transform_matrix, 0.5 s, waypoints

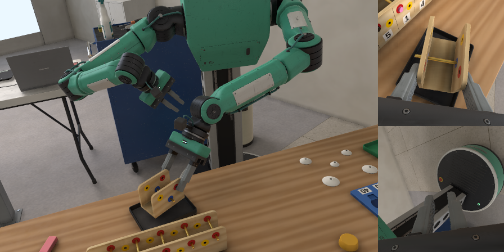R 417 -239 942, -26 59 -77, 35 -68 -64, 20. L 705 -284 859, 40 -56 -72, -78 -62 5, 60. Camera 1406 -256 1392, -88 4 -47, 10 99 -10
right matrix: 0.898 0.355 -0.259 0.417 0.438 -0.679 0.589 -0.239 0.033 -0.643 -0.766 0.942; gripper: 0.020
left matrix: 0.475 -0.783 0.402 0.705 -0.548 -0.620 -0.562 -0.284 0.689 0.047 -0.723 0.859; gripper: 0.060

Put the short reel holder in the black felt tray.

right matrix: 0.898 0.354 -0.259 0.417 0.438 -0.680 0.589 -0.238 0.032 -0.642 -0.766 0.942
left matrix: 0.450 -0.779 0.436 0.708 -0.556 -0.627 -0.545 -0.290 0.699 0.003 -0.716 0.855; gripper: 0.050
